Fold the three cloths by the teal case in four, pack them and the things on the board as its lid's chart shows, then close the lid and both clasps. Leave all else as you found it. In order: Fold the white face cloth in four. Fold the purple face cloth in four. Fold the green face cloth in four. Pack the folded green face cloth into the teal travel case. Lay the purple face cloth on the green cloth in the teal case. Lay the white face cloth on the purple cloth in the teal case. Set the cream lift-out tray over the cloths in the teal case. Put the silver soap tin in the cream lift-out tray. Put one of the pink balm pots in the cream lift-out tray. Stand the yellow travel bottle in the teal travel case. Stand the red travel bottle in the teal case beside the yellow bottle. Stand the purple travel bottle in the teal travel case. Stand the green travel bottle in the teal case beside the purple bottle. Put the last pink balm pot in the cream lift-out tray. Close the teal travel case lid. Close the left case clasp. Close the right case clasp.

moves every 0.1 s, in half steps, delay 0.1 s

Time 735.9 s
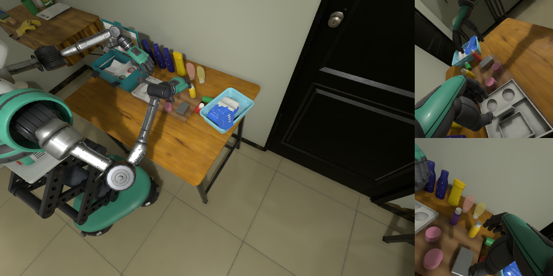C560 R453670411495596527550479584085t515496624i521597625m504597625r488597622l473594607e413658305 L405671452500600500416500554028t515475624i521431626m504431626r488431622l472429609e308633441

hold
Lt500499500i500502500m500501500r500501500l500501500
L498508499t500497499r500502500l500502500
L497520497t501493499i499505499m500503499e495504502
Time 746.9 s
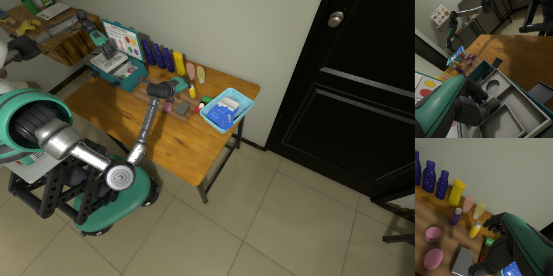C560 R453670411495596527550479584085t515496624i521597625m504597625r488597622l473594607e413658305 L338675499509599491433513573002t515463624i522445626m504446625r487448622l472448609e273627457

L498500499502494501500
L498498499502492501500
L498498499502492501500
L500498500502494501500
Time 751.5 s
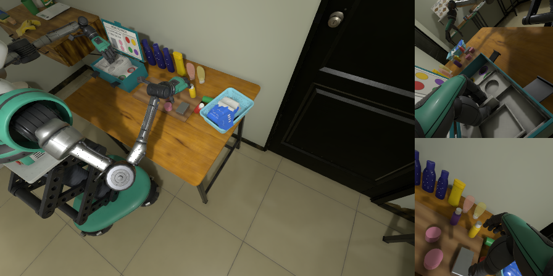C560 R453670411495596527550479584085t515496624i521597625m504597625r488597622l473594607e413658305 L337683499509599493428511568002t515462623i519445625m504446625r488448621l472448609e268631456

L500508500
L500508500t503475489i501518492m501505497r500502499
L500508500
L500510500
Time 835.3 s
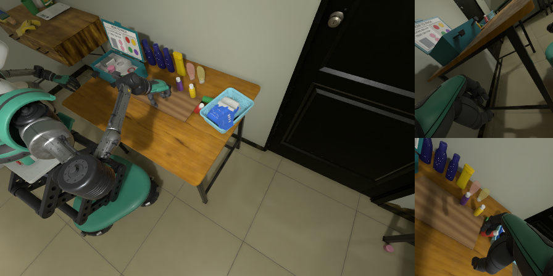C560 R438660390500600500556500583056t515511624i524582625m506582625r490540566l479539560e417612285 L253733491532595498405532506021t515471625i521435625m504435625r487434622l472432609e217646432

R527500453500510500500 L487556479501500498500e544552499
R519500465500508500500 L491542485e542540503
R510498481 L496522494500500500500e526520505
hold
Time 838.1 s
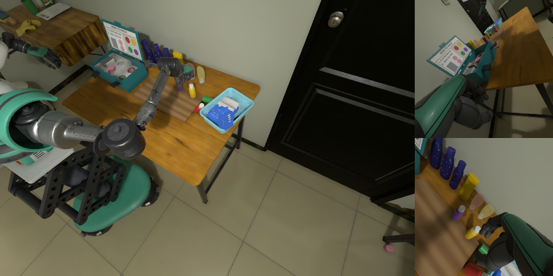C560 R460666422500600499524501597038t515521624i524573626m506574626r490540566l478539560e433617317 L258676488523597499403523503021t515471625i521435625m504435626r487434622l472432609e201601421

R514516545501488498500 L526440485e490488476
R513518540501488498500 L527448483500496504500e493488480
R511520535501488498500e502504542 L533454479e495488481
R512522529500488500500 L541458474499496502500e495486481
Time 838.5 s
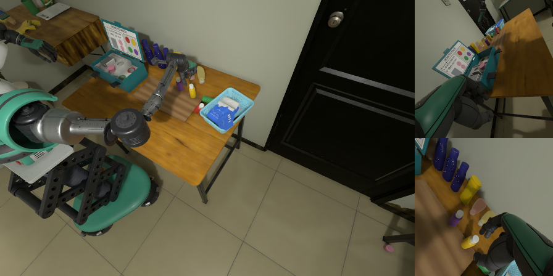C560 R463669431500600499515501599038t515521624i524573626m506574626r490540566l478539560e434619328 L263664485520598500402520501021t515471625i521435625m504435626r487434622l472432609e199598416

R510526522502490501500 L549462466499496502500e494490482
R507532514502492501500 L551466461499496502500e494490482
R503528508501496498500 L545474465501498503500
R501524503 L533484473
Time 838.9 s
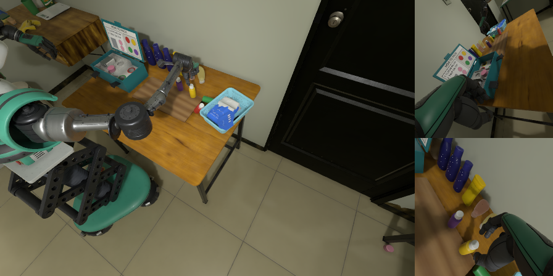C560 R465675436499600499507501600038t515521624i524573626m506574626r490540566l478539560e434621335 L274655478518598500402518498021t515471625i521435625m504435626r487434622l472432609e198595411

R501514503 L520492484
hold
hold
hold
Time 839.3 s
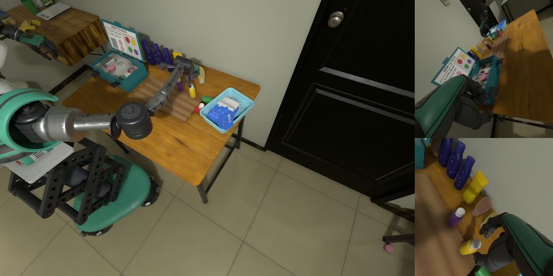C560 R465678437500600499507501600038t515521624i524573626m506574626r490540566l478539560e434621336 L277654475517598500402517498021t515471625i521435625m504435626r487434622l472432609e198594411

hold
R500504500
R500510500
R500516500
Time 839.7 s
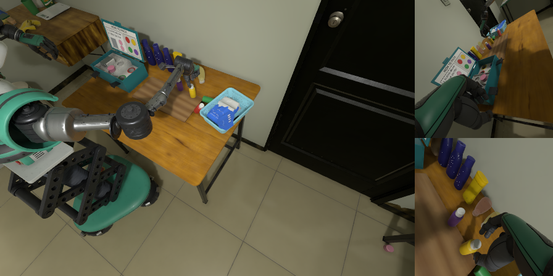C560 R465679437500600499507501600038t515521624i524573626m506574626r490540566l478539560e434622336 L277654475518598500402518498021t515471625i521435625m504435626r487434622l472432609e198594411

R500518500
R499520502502500501500
R499522502
R500518500
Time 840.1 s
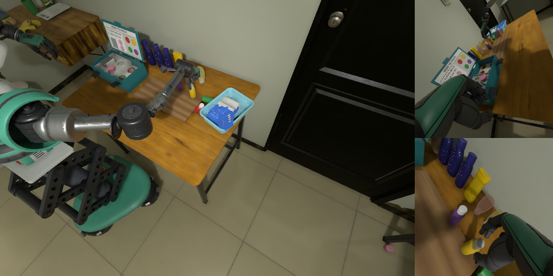C560 R465683437500600500507500600038t515521624i524573626m506574626r490540566l478539560e434623336 L277654475518598500402518498021t515471625i521435625m504435626r487434622l472432609e198594411

R500512500
hold
R500502500
hold
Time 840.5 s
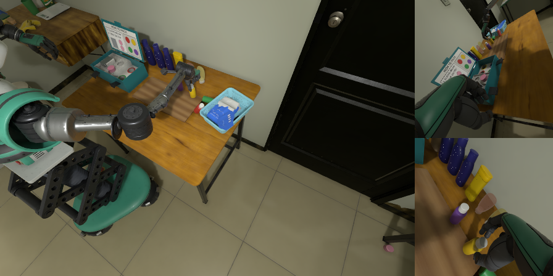C560 R465685437500600500507500600038t515521624i524573626m506574626r490540566l478539560e434624336 L277654475518598500402518498021t515471625i521435625m504435626r487434622l472432609e198594411

hold
Rt500503500i500496500m500497500
Rt500509500i500490500m500491500
Rt500503500i500496500m500497500
Rt501510498i500495498m500495498r500500499l501500499
Rt500501500i500496500m500497500r500500501l501500500
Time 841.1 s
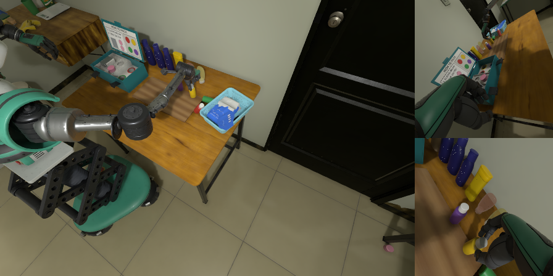C560 R465685437500600500507500600026t515526624i524566626m506568626r490540566l478539560e434624337 L277654475518598500402518498021t515471625i521435625m504435626r487434622l472432609e198594411

Rt500503500i500495500m500495500r500500501
Rt499501501
Rt500503500m500497500
Rt501508498i499495499m500496499r500500499l500500499
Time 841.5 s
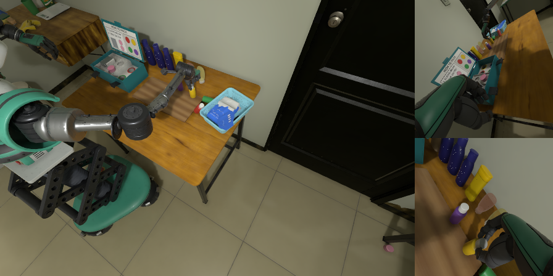C560 R465685437500600500507500600019t515529624i524562625m506564625r490540567l479539560e434624337 L277654475518598500402518498021t515471625i521435625m504435626r487434622l472432609e198594411

Rt502517494i499491497m499492496r500500497l500500497
Rt502520492i498489496m499490495l501500497
Rt501516494i499491496m500492496r500500497
Rt501516495i499491497m500491497r500500497l501501497
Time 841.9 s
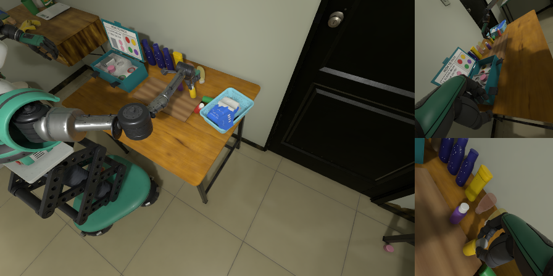C560 R465685437500600500507500600015t516532623i523561625m506562625r490540564l479539557e434624337 L277654475518598500402518498021t515471625i521435625m504435626r487434622l472432609e198594411

Rt500510497i499494498m500494498
Rt501511497i499494499r500500497l500500498
Rr500500497l500500498
Rt501510498l500500498
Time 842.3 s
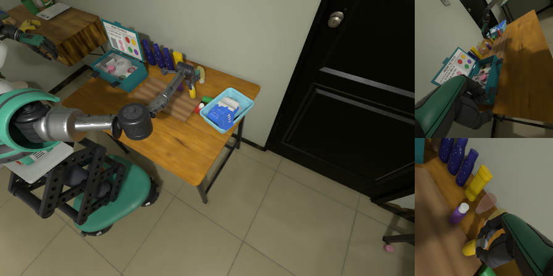C560 R465685437500600500507500600015t515531624i524560625m506562625r490540560l479540555e434624337 L277654475518598500402518498021t515471625i521435625m504435626r487434622l472432609e198594411

Ri499495498m500495498r500501497l500501498
Rt501509498l500501498
Rt501508498i499496499m500496499
Ri499497499r500501499l500501499
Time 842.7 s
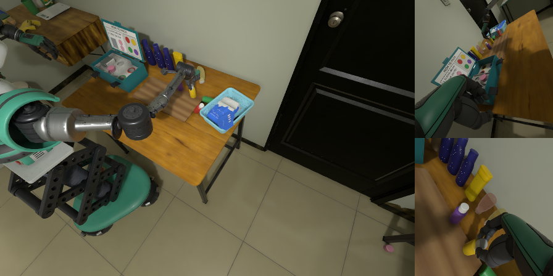C560 R465685437500600500507500600016t515531624i524560625m506562625r490541557l478541552e434624337 L277654475518598500402518498021t515471625i521435625m504435626r487434622l472432609e198594411

Rt501507498l500501499
Rm500497498r500502499
Rt500506498
Rm500497499r499501500l500500501
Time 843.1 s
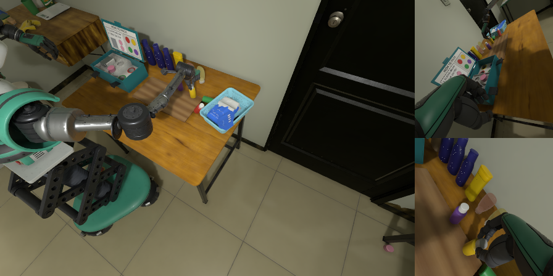C560 R465685437500600500507500600016t515530624i524560625m506562625r490542556l478542551e434624337 L277654475518598500402518498021t515471625i521435625m504435626r487434622l472432609e198594411

Rt501509498i499495499m500495499
Rt502516495i499492497m500492497r500500501
Rt502519494i498491497m500491496l501500500
Ri498491497r500501499
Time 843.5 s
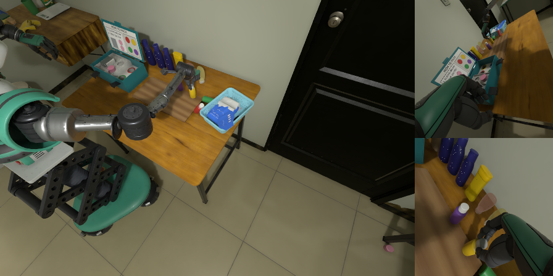C560 R465685437500600500507500600015t515531624i524560625m506562625r490542557l478542552e434624337 L277654475518598500402518498021t515471625i521435625m504435626r487434622l472432609e198594411

hold
Rl500500499
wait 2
R500494500t502516495m499492497
R500490500i499492497
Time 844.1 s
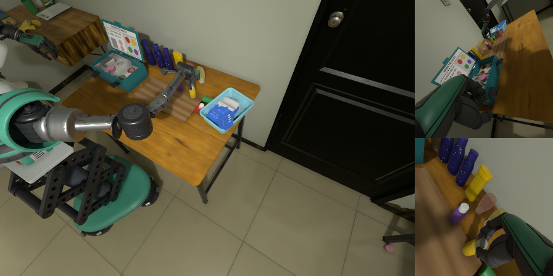C560 R465685437500600500507500600015t515531624i524560625m507562625r490543556l478542551e434624337 L277654475518598500402518498021t515471625i521435625m504435626r487434622l472432609e198594411

R500484500501498498500
R498480499
R500478500
R500478500
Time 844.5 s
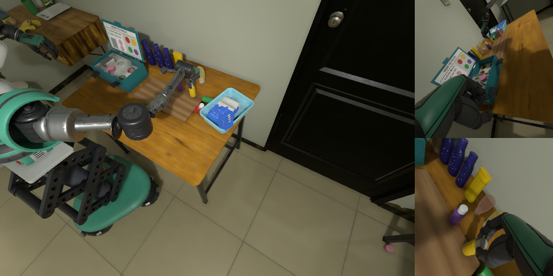C560 R465683437500600500506500600015t515531624i524559625m506562625r490543556l478542551e434623336 L277654475518598500402518498021t515471625i521435625m504435626r487434622l472432609e198594411

R500482500
R500488500t502518494i498492497m500491496
R500494500t502521493i498490497m500490496
Rt502523492i498489496m500489495
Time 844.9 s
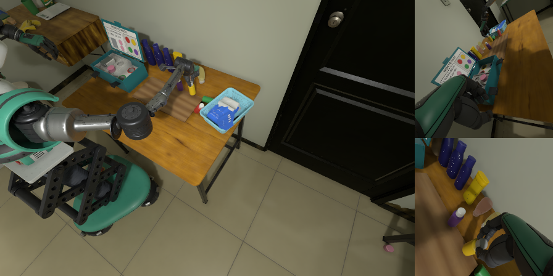C560 R465679437500600500506500600014t515531624i524559625m506562625r490543556l478542551e434622336 L277654475518598500402518498021t515471625i521435625m504435626r487434622l472432609e198594411

hold
Rt502522492
R498498499t502520493i497490497m499490496
R489496495
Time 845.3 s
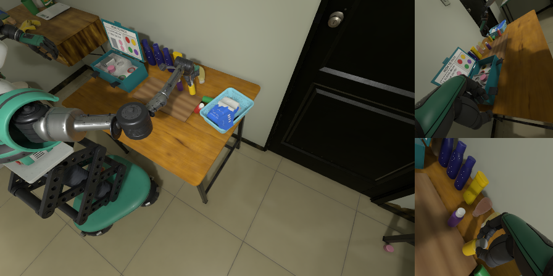C560 R465679437500600500506500600014t515532624i524559625m506562625r490543556l478542551e434622336 L277654475518598500402518498021t515471625i521435625m504435626r487434622l472432609e198594411

R477496492t502518494i498491497
R462494488m500491496
R451494488t502517495
R447494491i498492497
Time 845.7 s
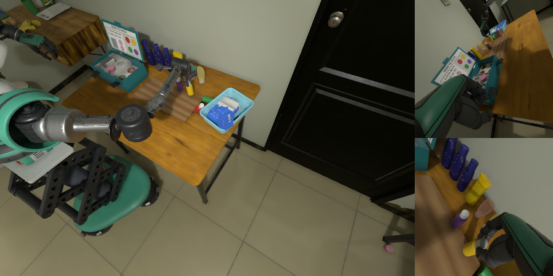C560 R461678436500600500506500600014t515532624i524560625m506562625r490543556l478542551e434622333 L277654475518598500402518498021t515471625i521435625m504435626r487434622l472432609e198594411

R450496496499500502500t502516495m500492497
R450498505
R452498510
R453498515
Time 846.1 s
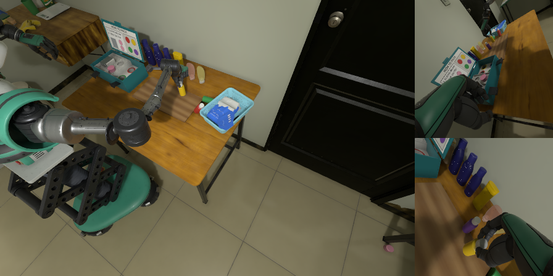C560 R450678435500600500506500600015t515531624i523560625m506562625r490543556l478542551e434621329 L277654475518598500402518498021t515471625i521435625m504435626r487434622l472432609e198594411

R454496515500498500500e502494512
R454496517
R453496519500498500500
R452498521
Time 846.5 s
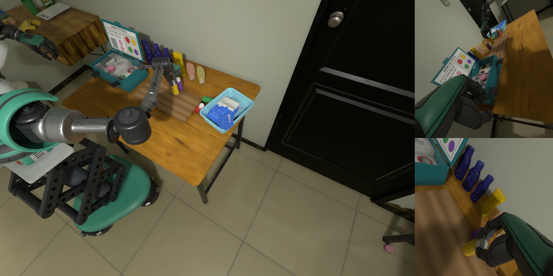C560 R440677438500600500506500600015t515531624i523560625m506562625r490543556l478542551e434620330 L277654475518598500402518498021t515471625i521435625m504435626r487434622l472432609e198594411

R451498523500498500500
R451498523
R451498523500498500500
R459498520
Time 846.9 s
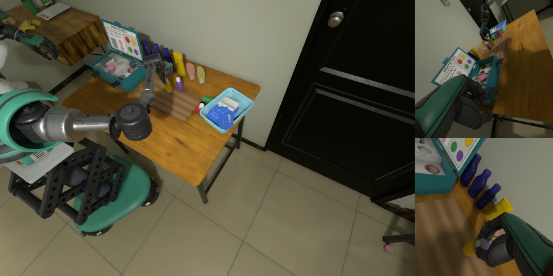C560 R430677443500600500504500600015t515531624i523560625m506562625r490543556l478542551e434621335 L277654475518598500402518498021t515471625i521435625m504435626r487434622l472432609e198594411

R470498515500498500500
R485500509
hold
hold
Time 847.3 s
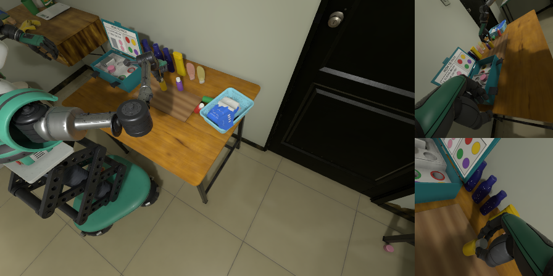C560 R424677446500600500503500600015t515531624i523560625m506562625r490543556l478542551e434622338 L277654475518598500402518498021t515471625i521435625m504435626r487434622l472432609e198594411

R501498498
hold
hold
R491492505
R481484509
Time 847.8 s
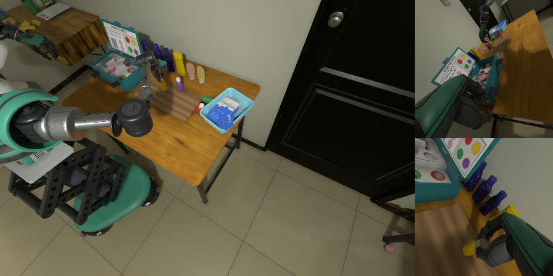C560 R424677446500600500503500600015t515531624i523560625m506562625r490543556l478542551e434622338 L277654475518598500402518498021t515471625i521435625m504435626r487434622l472432609e198594411

R469474517502498501500e498488519
R463468521
R459466524500498500500
R459470526498498499500
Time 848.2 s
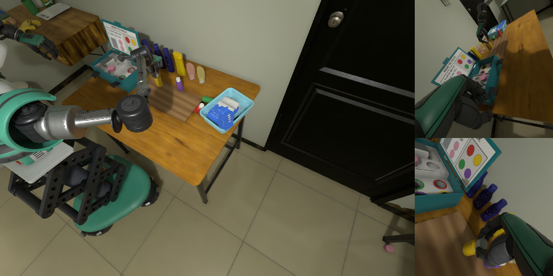C560 R417672450500600501503499600015t515531624i523560625m506562625r490543556l478542551e434620342 L277654475518598500402518498021t515471625i521435625m504435626r487434622l472432609e198594411

R458472528500496500500
R458474528
R459476526
R458476528500498500500
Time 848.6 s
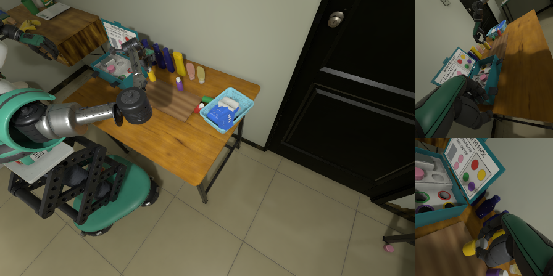C560 R409666456500600500501500600015t515531624i523560625m506562625r490543556l478542551e433619349 L277654475518598500402518498021t515471625i521435625m504435626r487434622l472432609e198594411

R458480528t501516495
R457482530
R458484532e487488540
R457484534502498501500
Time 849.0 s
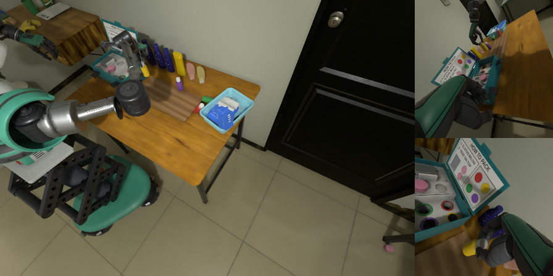C560 R400662462500600500500500600015t515531624i523560625m506562625r490543556l478542551e430618357 L277654475518598500402518498021t515471625i521435625m504435626r487434622l472432609e198594411

R458486537
R459486539
R459488539
R460490537500498500500
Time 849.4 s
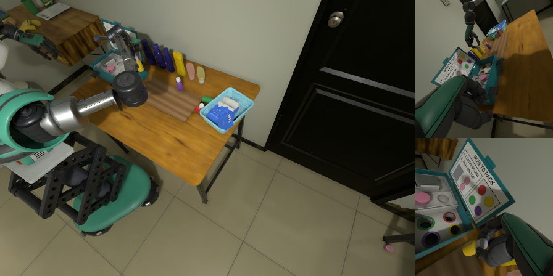C560 R391660470500600500499500600015t515531624i523560625m506562625r490543556l478542551e427617366 L277654475518598500402518498021t515471625i521435625m504435626r487434622l472432609e198594411

R460494537
R460498537
R459508541e469496543
R459520539
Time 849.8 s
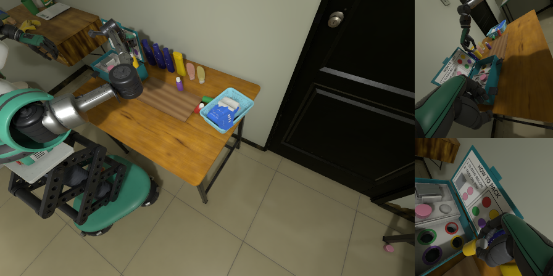C560 R382659479500600500498500600015t515531624i523560625m506562625r490543556l478542551e419616377 L277654475518598500402518498021t515471625i521435625m504435626r487434622l472432609e198594411

R472528530
R487536516
R497544507t501511497i499495499m500494498
R499550502 L501498498
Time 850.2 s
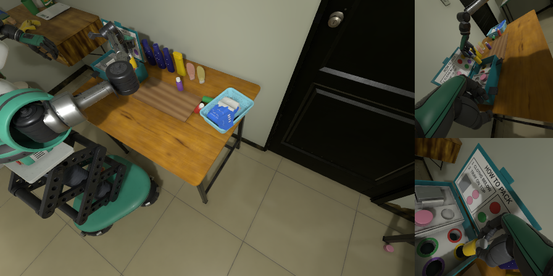C560 R378667484500600500498500600015t515531624i523560625m506562625r490543556l478542551e415619382 L277654475518598500402518498021t515471625i521435625m504435626r487434622l472432609e198594411

R500548500i499495498
R498536499t500510497
R498520499
hold
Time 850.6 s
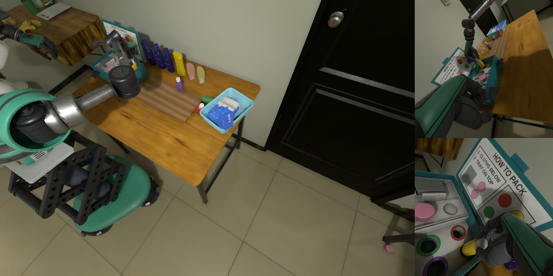C560 R378675484500600500498500600015t515531624i523560625m506562626r490543556l478542551e415622382 L277654475518598500402518498021t515471625i521435625m504435626r487434622l472432609e198594411

Rt501512496i499494498
Rt501513496m500493497
hold
Rt502514496i499493498m500492496
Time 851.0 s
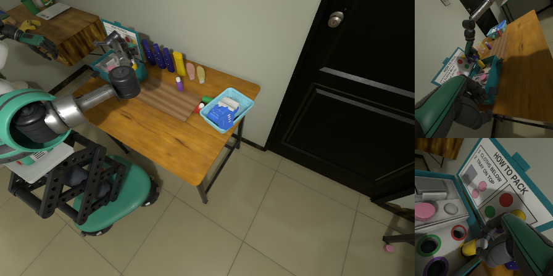C560 R378675484500600500498500600015t514531624i523560625m506562625r490543556l478542551e415623382 L277654475518598500402518498021t515471625i521435625m504435626r487434622l472432609e198594411

R503502499
R504506500
R506510502498500499500
R504512502
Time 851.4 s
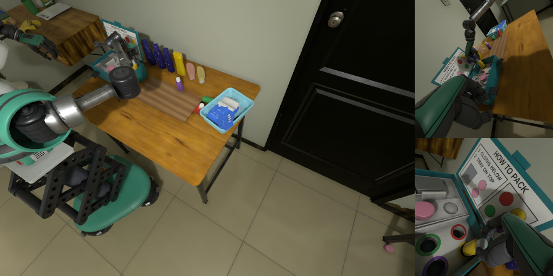C560 R379676484500600500498500600015t515531624i524560625m506562625r490543556l478542551e415623382 L277654475518598500402518498021t515471625i521435625m504435626r487434622l472432609e198594411

R502508501
hold
R502498501
hold
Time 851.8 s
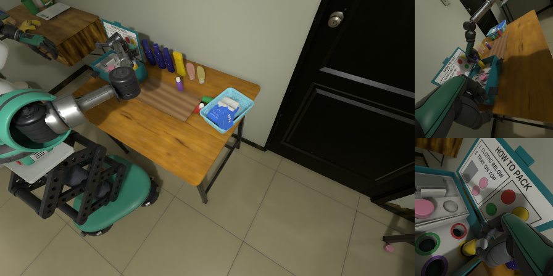C560 R379677484500600500498500600015t515531624i524560625m506562625r490543556l478542551e415624382 L277654475518598500402518498021t515471625i521435625m504435626r487434622l472432609e198594411

hold
R501502498
R501506498
R500510500
R500512500
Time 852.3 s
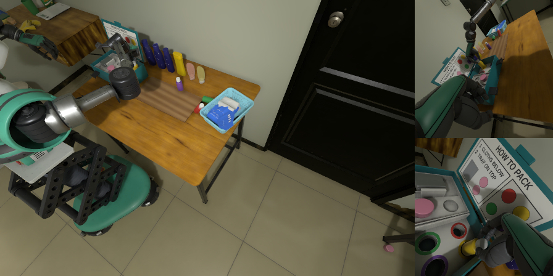C560 R379679484500600500498500600015t515531624i524560625m506562625r490543556l478542551e415624382 L277654475518598500402518498021t515471625i521435625m504435626r487434622l472432609e198594411

R500512500e498498499
R500510500
R500510500
R500514500501500498500
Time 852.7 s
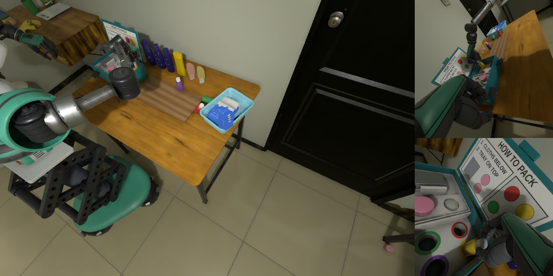C560 R379681484500600500498500600015t515531624i524560625m506562625r490543556l478542551e414624382 L277654475518598500402518498021t515471625i521435625m504435626r487434622l472432609e198594411

R500512500
R500510500
R500510500
R500510500
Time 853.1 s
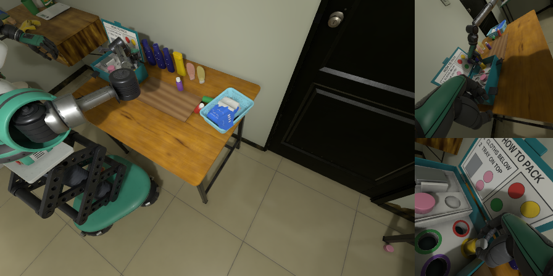C560 R379683484500600500498500600015t515531624i524560625m506562625r490543556l478542551e414626382 L277654475518598500402518498021t515471625i521435625m504435626r487434622l472432609e198594411

R500510500
R502510501
R502512501
R500512500
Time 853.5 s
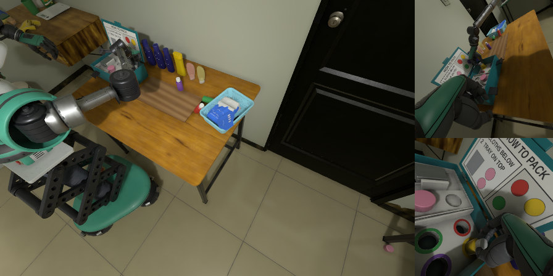C560 R379686484500600500498500600015t515531624i524560625m506562625r490543556l478542551e414627382 L277654475518598500402518498021t515471625i521435625m504435626r487434622l472432609e198594411

R500498500t501517495i499492498
R502496501t501518494
Ri498492497m499491496
hold
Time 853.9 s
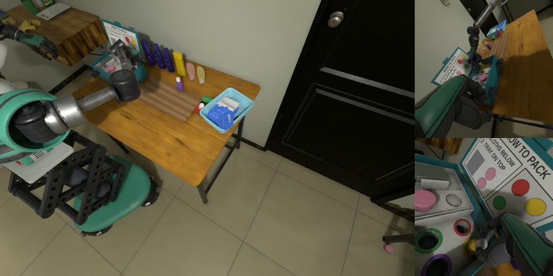C560 R379686484500600500498500600014t515531624i524559626m506562625r490543556l478542551e414627382 L277654475518598500402518498021t515471625i521435625m504435626r487434622l472432609e198594411

hold
hold
R501500498504500500500t501511497i499495498m500494498
R502500496508500501500t500503500i500499500m500499500
